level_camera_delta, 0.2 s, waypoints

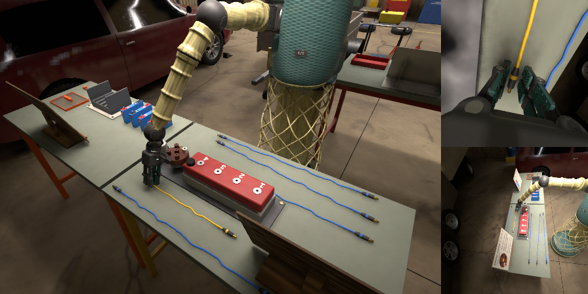R -335 790 761, -20 94 -27, -56 -34 -76, 25. Camera 815, -2 63 78, 100 4 0

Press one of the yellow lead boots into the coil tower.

R500500500500500500500
